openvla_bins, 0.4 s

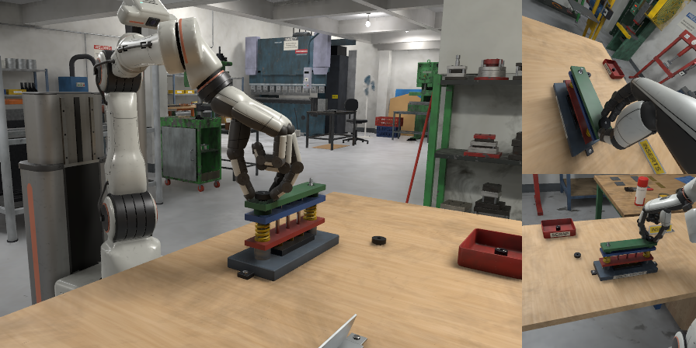R 5 27 850, 3 98 18, 100 -4 6, 26, tips 21 41 177, 34 88 178, 9 88 178, -14 57 94, -30 55 84. Base. Camera 1202, 1 -98 -19

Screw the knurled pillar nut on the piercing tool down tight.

128 128 128 128 130 129 11 132 163 111 125 116 121 127 118 120 128 128 123 129 129 124 128 128 128
